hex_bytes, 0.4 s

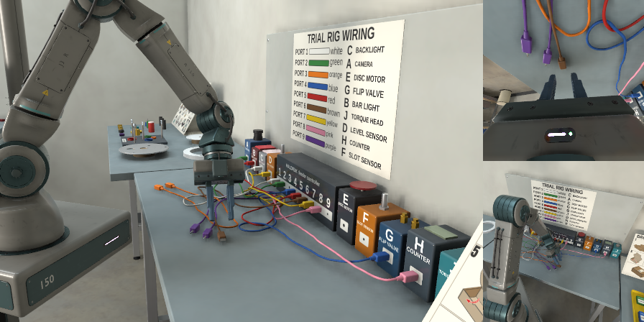R -43 331 853, 8 87 -49, 99 -1 14, 30. Base. Camera 1237, 0 24 97, 100 0 0

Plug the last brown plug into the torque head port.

81780282C800800800BA9800800800
